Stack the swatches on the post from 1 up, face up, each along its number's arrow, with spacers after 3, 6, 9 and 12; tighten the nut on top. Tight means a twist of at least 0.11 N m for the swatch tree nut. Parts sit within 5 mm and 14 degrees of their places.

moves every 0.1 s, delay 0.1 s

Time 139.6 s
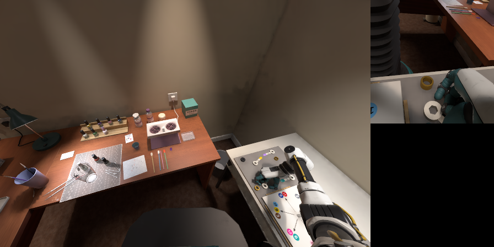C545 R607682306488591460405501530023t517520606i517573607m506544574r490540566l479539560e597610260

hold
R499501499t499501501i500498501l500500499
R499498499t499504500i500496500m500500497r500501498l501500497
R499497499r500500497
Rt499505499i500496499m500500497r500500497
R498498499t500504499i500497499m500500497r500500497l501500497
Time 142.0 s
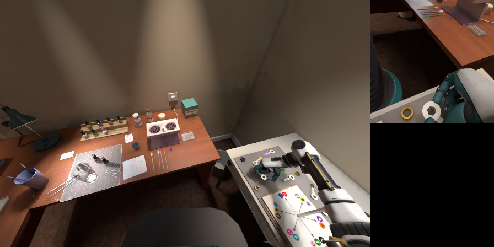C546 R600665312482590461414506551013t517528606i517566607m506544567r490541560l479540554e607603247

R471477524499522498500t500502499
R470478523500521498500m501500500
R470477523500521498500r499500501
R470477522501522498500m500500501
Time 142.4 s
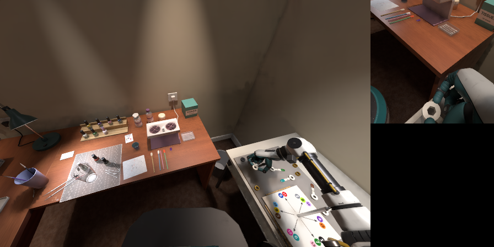C546 R588656323474590466435509575012t517528606i517566607m506544567r490541559l479540554e609601244

R471477520501522499500
R472477518502521500500
R472477517502521500500
R474477515503521500500
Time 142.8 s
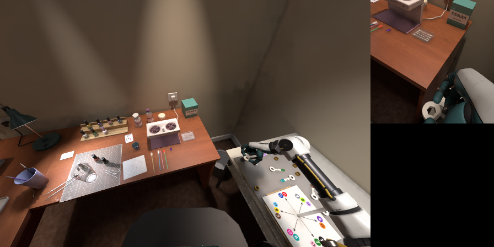C546 R577647331467591476458509590012t517528606i517566607m506544568r490541560l479540555e609602241

R475476513503521501500
R477476511503521501500
R477477509504521502500t500503499
R481479507504519502500r500500499
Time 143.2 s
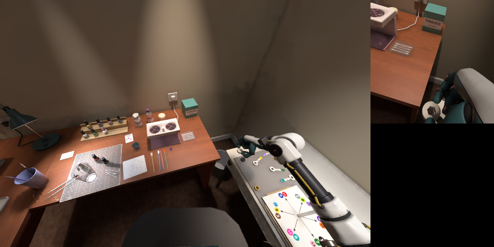C546 R568639337461592489485506599012t517528606i517566607m506544568r490541560l479540555e605607240

R484482504503516502500t500504499i501496499m500500499r500501499l500501499
R489485503502512501500t500504498m500500498r500501498
R492489502502508501500t500503498i501497499
R495493501m501500500r501500500
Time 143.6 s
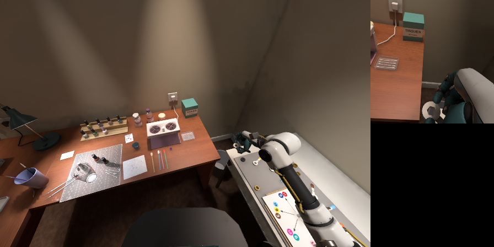C546 R562632339458591502507501600012t517528607i518566608m506544567r490542559l478541554e598614239

R497497500501502500500t500502499m500500501r500500501l501499501
Ri500497499m500500502
hold
hold
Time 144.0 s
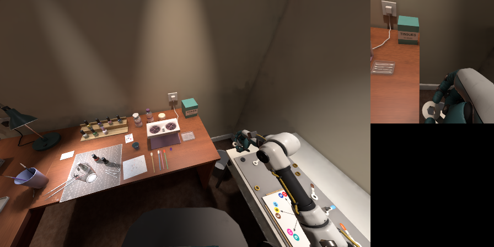C546 R561630339458591505511500599012t517528606i518566608m506544567r490542560l479540554e596616239

hold
hold
R498500501
hold
hold
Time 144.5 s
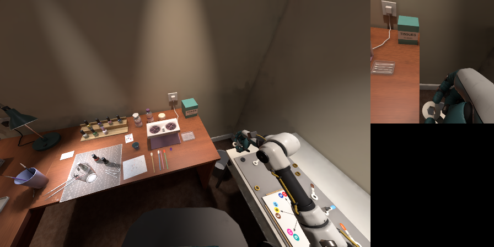C546 R561630340458591505511500599012t517528606i517566608m506544568r490542560l479540555e596616239

R498499500
hold
hold
B500500498
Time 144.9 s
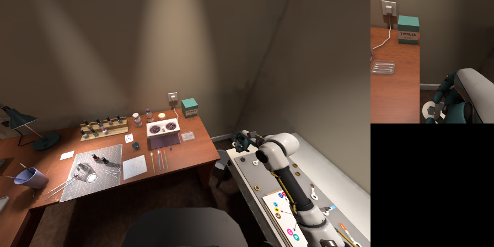C546 R561631340458591505511500599012t517528606i517566608m506544568r490542560l479540555e595617239

B502500491
B504500480
B506500468
B507500457
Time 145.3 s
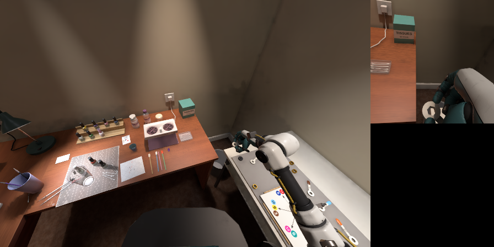C545 R561631340458591505511500599012t517528606i517566608m506544568r490542560l479540555e595617240

B509500448
B510499439
B512499431
B513499426
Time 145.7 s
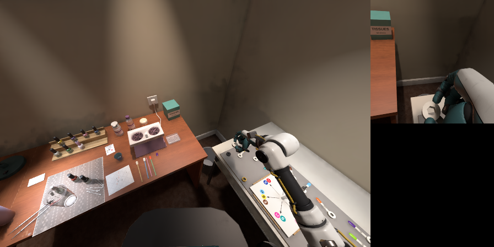C546 R561631340458591505511500599012t517528606i517566608m506544568r490542560l479540555e595617241

B514500421
B514499418
B514499417
B514499417
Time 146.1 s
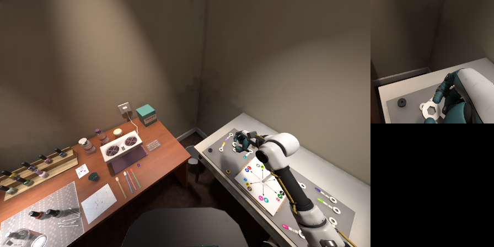C546 R561631340458591505511500599012t517528606i517566608m506544568r490542560l479540555e595617239

B514500421
B513499423
B512499428
B511500434
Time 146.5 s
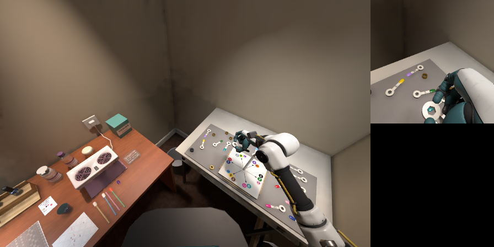C546 R561631339458591505511500599012t517528606i517566608m506544568r490542560l479540555e595617241

B510500442
B509500452
B507500461
B505500472
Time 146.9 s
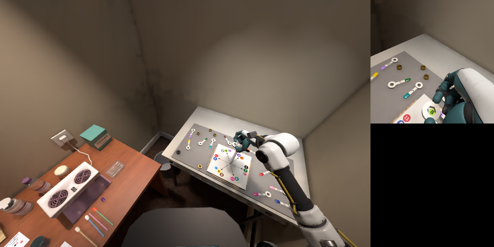C546 R561631340458591505511500599012t517528606i517566608m506544568r490542560l479540555e595617240

B503500484
hold
hold
hold
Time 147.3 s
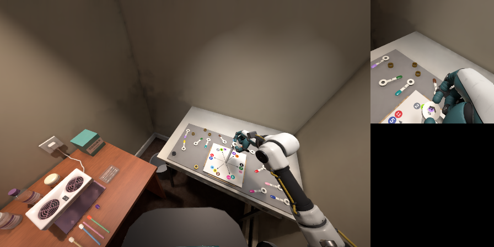C546 R561631340458591505511500599012t517528606i517566608m506544568r490542560l479540555e595617239

hold
hold
R499499501498499499500
R498500502495498498500
R498500503493497497500
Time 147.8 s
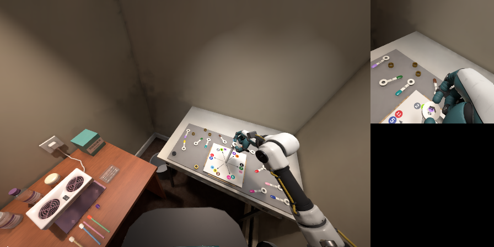C546 R561631340458591504511500599012t517528606i517566608m506544568r490542560l479540555e595617239

R497500503493496497500
R498500502493496497500
R498502502493496497500
R498506501
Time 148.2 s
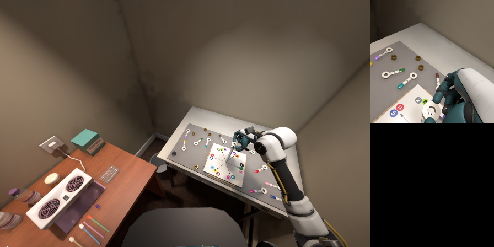C546 R561631340462592494506509599012t517528606i517566608m506544568r490542560l479540555e590620246

R498511500
R499513499
R499512499
R499511500
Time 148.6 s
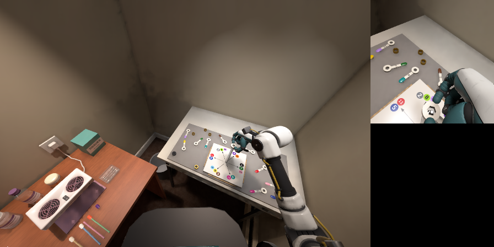C546 R561635340463592490504513599012t517528606i517566608m506544568r490542560l479540555e586622248

R499513500
R499520500
R498528500
R498539500
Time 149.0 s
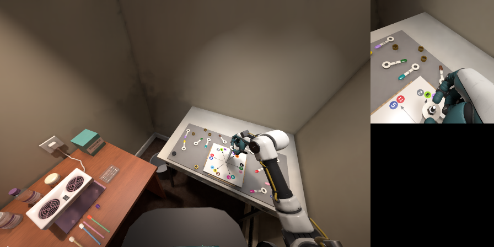C546 R561641340463592490504513599012t517528606i517566608m506544568r490542560l479540555e583624246

R499547500
R499553500
R499553500
R498547500t500503498
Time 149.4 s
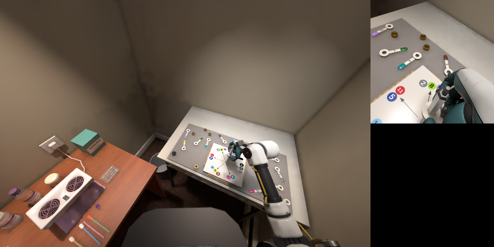C546 R561658340463592490504513599012t517528607i517566608m506544568r490542560l479540555e576628243

R498540500t500504498i501496499m500500499l500500499
R499529500m500500498r500500499l500501499
R499519500t500503499i500497499
R499510500t500501500i500499500m500500501l501500500
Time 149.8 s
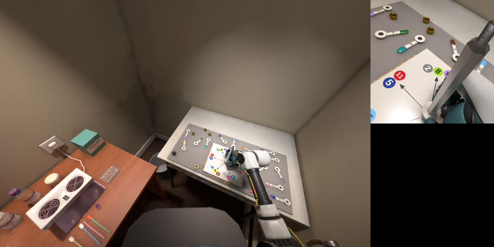C546 R561674340463592490504513599012t517528606i518566608m506544567r490542560l478540554e570630241

R499504500t500499500i500501500r500500501l500499501
Rt500496501i500504500
Rt499494500i499506500
R499499500t500495500m500500503r500500502l500500502
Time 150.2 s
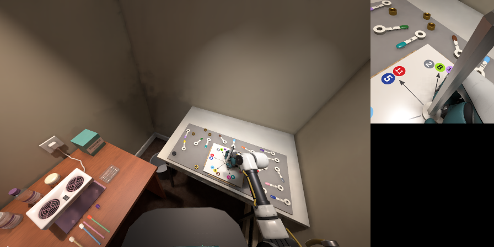C546 R561677340463592490504512599014t516526607i517567608m506544568r490542560l478540554e569630241

Ri499504500m500499505r500498503
Ri499503500r500499504
R501495500501500501500m500500503r500499503l501500502
R505488500502500501500m500500502r500500502
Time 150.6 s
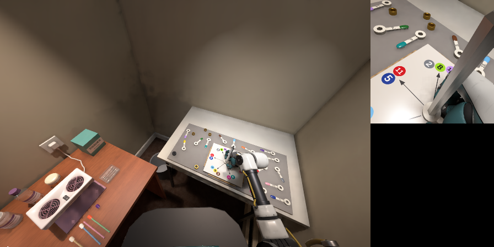C546 R561677340463593490504512599021t516521607i517572607m506543572r490540563l478540556e569630241

R513480499506500503500r500500502
R523473497510501504500i500499500l500500502
R529475496510505504500
R528480497505513502500
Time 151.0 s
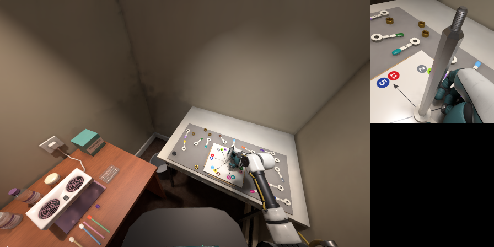C546 R565671340460592497504506600022t516521607i516573608m506543574r490540566l479540558e578627237

R524487498500519501500l500499501
R522491499498521500500
R524494499498522499500
R525496499498522499500l501500500
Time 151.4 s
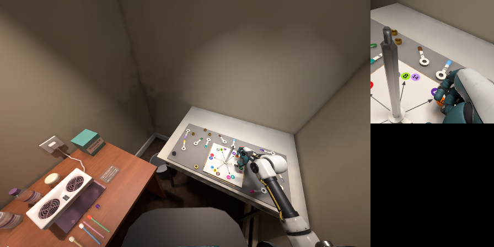C545 R575666340459591508525502597021t516521607i517572607m506543574r490540566l478539560e587622231

R526497498499523499500
R525498498499522499500
R525498497499522499500
R525498498499522499500
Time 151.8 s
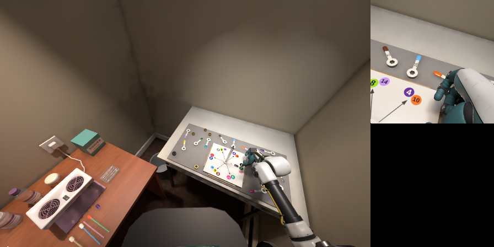C546 R585665340463591517548504587021t516521607i517572607m506543574r490540566l479539560e588621229

R525499497499522499500
R525501497499522499500
R525501497499523499500
R525501497499523499500
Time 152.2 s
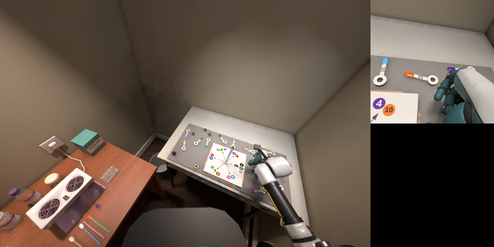C546 R596665339471592526574504567021t516521607i517572607m506543574r490540566l479539560e588621228

R524501496500522499500
R524501496500522499500
R524501495500522499500
R524501495500522499500
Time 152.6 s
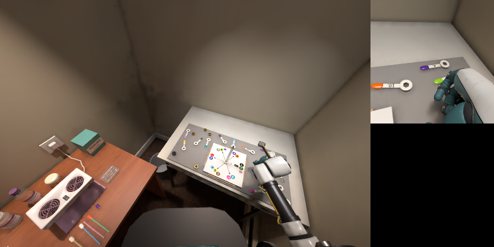C546 R605666338479592532589504546021t516521607i517572607m506543574r490540566l479539560e587622230

R524502495500522498500
R523503496501522498500
R522503495501522498500
R521503495501522499500
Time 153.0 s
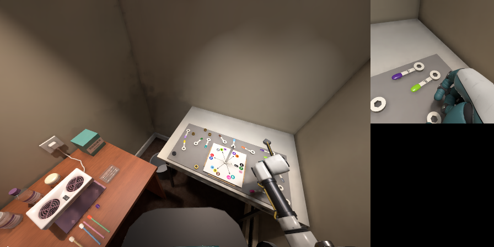C546 R616667336492592538599503515021t516521607i517572607m506543574r490540566l479539560e585624233

R521503495500522499500
R520504495500522499500
R519506495501522498500
R518507495501522498500
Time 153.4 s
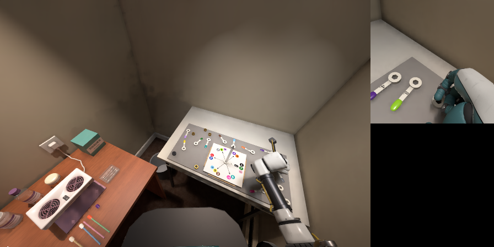C546 R625669334504592539599502486021t516521607i517572607m506543574r490540566l479539560e583625239

R517508495501523499500
R515508496501522499500
R512510496501521499500
R508510497501518499500
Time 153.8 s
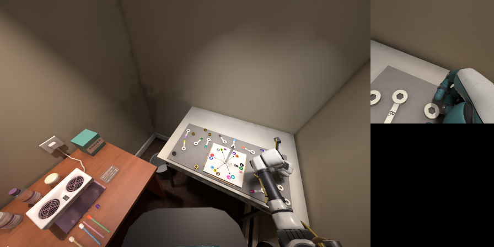C546 R633672332517591537591501458021t516521607i517572607m506543574r490540566l479539560e580625247

R505508498500514499500
R502506498500510499500
R501503498500506499500
R500501499500503500500
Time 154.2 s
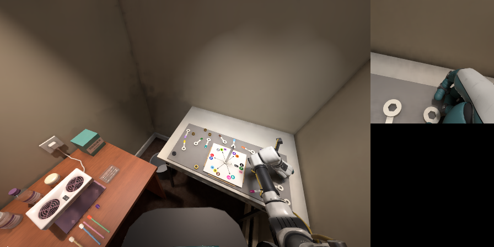C546 R636676331525591534580500440021t516521607i517572607m506543574r490540566l479539560e577625254

hold
hold
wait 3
R500497499
R501497499
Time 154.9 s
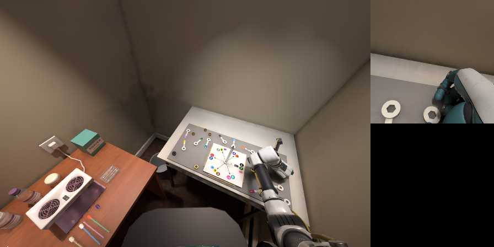C546 R636677331526591533579500438021t516521607i517572607m506543574r490540566l479539560e577625255

hold
R500498499
hold
hold
R498503499
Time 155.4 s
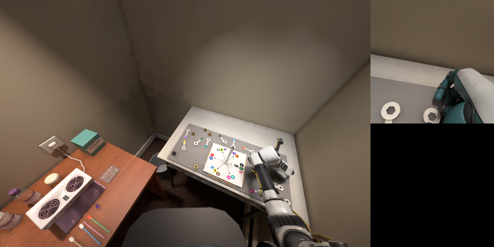C546 R636676331526591533579500438021t516521607i517572607m506543574r490540566l479539560e577625255

R498507499
R498511499
R498509500500501499500t501505500i501495500
R498507500
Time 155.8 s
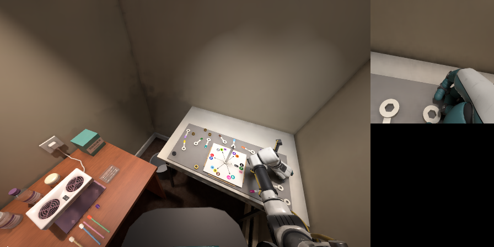C546 R636679331526591533579500438021t516521607i517572607m506543574r490540566l479539560e576625255

Ri501495500
R499500499i500495500
Ri500495500
Rt499498499i500499499
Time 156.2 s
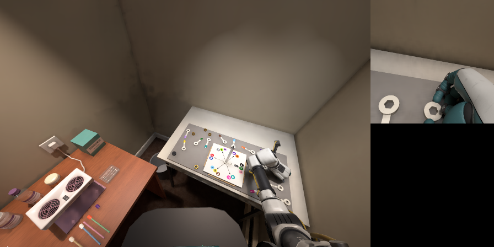C546 R636681331527591533578499438014t517526607i518567608m506543574r490540566l479539560e575625256

Rt499501499i500498499m500500498r500500498l500500498
Rm500500497r500500497
Rt500504499i500497499m500500497l501500497
Rt501504499i501496499m500500497r500500497
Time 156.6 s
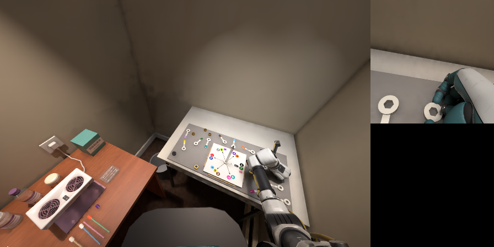C546 R636681331527591533578500438014t517526606i517565607m506543572r490540564l479539558e575625256

R499496500m500500497r500500497l501500497
R499493500m500500497
R499485500500498500500t500503499m500500497r500500497l500500498
R498477500500495501500m500500497l500501498
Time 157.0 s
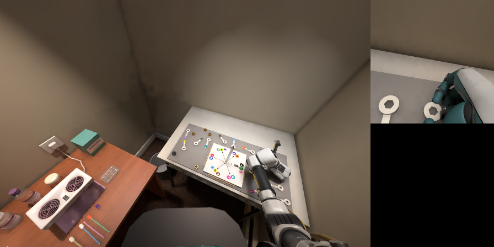C546 R636681331527591533578500438013t518527606i518565608m506543569r490540561l479539555e575625256

R497473502499490501500
R495475502498484501500m500501498r500501498
R492479504498480502500i500495498l500501499
R489482505498478502500
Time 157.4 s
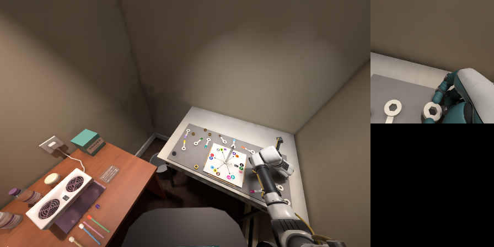C546 R635672331522591535585500447013t518527607i518566608m506544566r490540559l479540553e579625251

R487483506498478502500
R485483506497478502500r499502499
R484483507497479502500
R483483507498479502500
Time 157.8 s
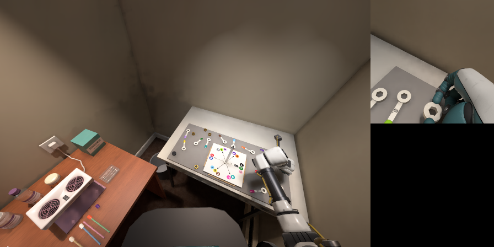C546 R630666334509593536597501474013t518527607i517565608m506544565r490541558l479541553e584624243

R482483507498478502500
R482483508498478502500
R481484508498478502500
R480485508498478502500
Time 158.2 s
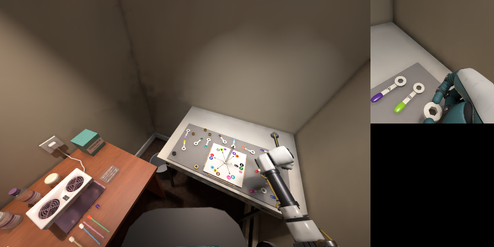C546 R623660336496594534600503502013t518527607i517565608m506544565r490543557l478541552e589621239

R478485508498478502500
R478484508498479502500
R478484508498478502500
R478485508498478501500
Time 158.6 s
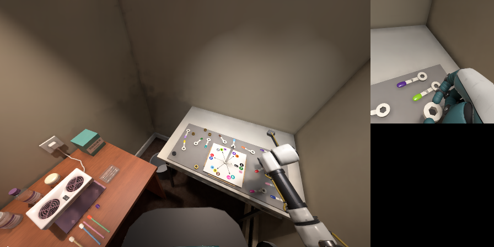C546 R616656339486595529596506527013t518527607i517565608m506544565r490543557l478541552e593618237

R477485508499478502500
R477485507499479502500
R476485507499478502500
R476485507498478501500
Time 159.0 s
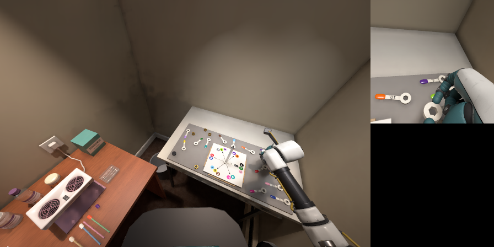C546 R606650342476595521583509556013t518527607i517565608m506544565r490543557l478541552e597615237

R476485507499478502500
R477485506499478502500
R476485505499478502500
R476486505499478501500
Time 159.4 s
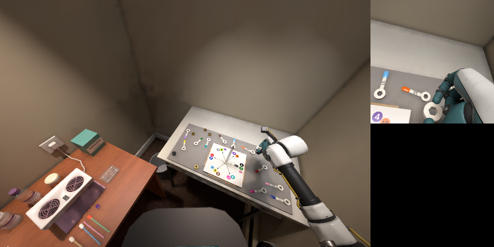C546 R597645344469595511563511577013t518527607i517565608m506544565r490543557l478541552e601612239

R476486504500478502500
R477486504500478502500
R477486503500479502500
R477486502500479502500
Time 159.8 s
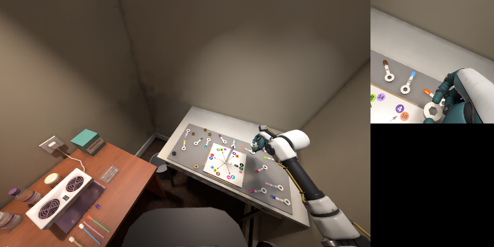C546 R588640345466594501538513592013t518527607i517565608m506544565r490543557l478541552e602610242

R477487501500478502500
R478487501501478502500
R479488500501478503500
R479488499501479503500
